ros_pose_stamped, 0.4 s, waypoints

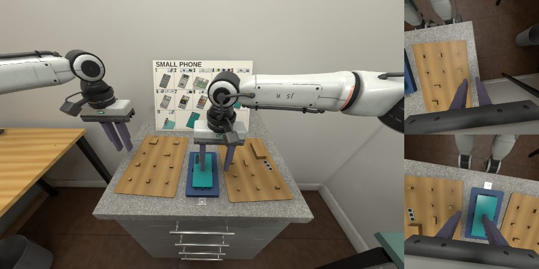R 446 -40 37, 0 3 -100, 1 100 3, 64. L 507 266 66, 0 0 -100, 2 100 0, 23. Base. Head 0 40. Camera 154 0 417, 77 0 -64, 0 -100 0
right_pose: {position: {x: 0.4464, y: -0.0402, z: 0.0368}, orientation: {x: 0.007, y: 1.000, z: 0.014, w: 0.001}}
right_gripper: {position: 0.0643}
left_pose: {position: {x: 0.5071, y: 0.2663, z: 0.0664}, orientation: {x: -0.009, y: -1.000, z: -0.001, w: 0.002}}
left_gripper: {position: 0.0235}
base: {forward: 0.0000, left: 0.0000, turn_left: 0.000}
head: {pan: 0.000, tilt: 0.700}

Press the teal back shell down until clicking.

right_pose: {position: {x: 0.4462, y: -0.0403, z: 0.0425}, orientation: {x: 0.011, y: 1.000, z: 0.000, w: -0.001}}
right_gripper: {position: 0.0644}
left_pose: {position: {x: 0.5078, y: 0.2664, z: 0.0671}, orientation: {x: -0.009, y: -1.000, z: 0.000, w: 0.002}}
head: {pan: 0.002, tilt: 0.700}
